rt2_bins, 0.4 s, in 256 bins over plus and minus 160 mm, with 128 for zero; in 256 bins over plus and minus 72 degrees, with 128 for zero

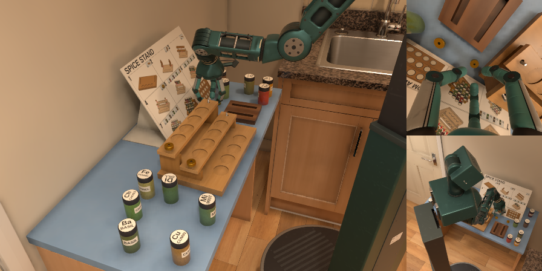R 447 271 83, 0 0 -100, -74 67 0, 34, tips 0 -25 152, 22 13 153, -22 13 152. Base. Camera -497 797 680, 73 -38 -57, -48 -88 -3

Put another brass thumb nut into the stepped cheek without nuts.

0 128 128 85 128 128 128 197 128 128 128 128 128 128 128 128 128 128 128 128
